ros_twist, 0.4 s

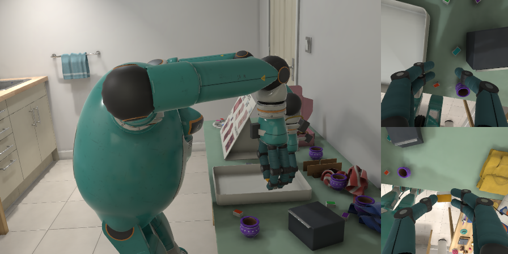R 338 -402 301, 0 0 -100, 21 -98 0, 25, tips 0 -22 145, 12 20 146, -12 20 146. L 458 -66 146, -2 1 -100, 17 -99 -1, 39, tips 0 29 146, 12 -28 147, -12 -26 147. Base. Camera 184 -1117 660, -2 95 -30, 100 0 -7

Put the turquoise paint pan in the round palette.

right_twist: {linear: {x: 0.000, y: 0.000, z: 0.000}, angular: {x: 0.00, y: 0.00, z: 0.00}}
right_gripper: {position: 0.010}
right_thumb: {thumb_x: 0.000, thumb_y: 0.000, thumb_z: 0.000}
right_index: {index_x: 0.000, index_y: 0.000, index_z: 0.000}
right_middle: {middle_x: 0.000, middle_y: 0.000, middle_z: 0.000}
left_twist: {linear: {x: 0.016, y: -0.035, z: -0.094}, angular: {x: -0.03, y: -0.03, z: -1.63}}
left_gripper: {position: 0.042}
left_thumb: {thumb_x: 0.000, thumb_y: 0.000, thumb_z: 0.000}
left_index: {index_x: 0.000, index_y: 0.000, index_z: 0.000}
left_middle: {middle_x: 0.000, middle_y: 0.000, middle_z: 0.000}
cmd_vel: {linear: {x: 0.000, y: 0.000}, angular: {z: 0.000}}
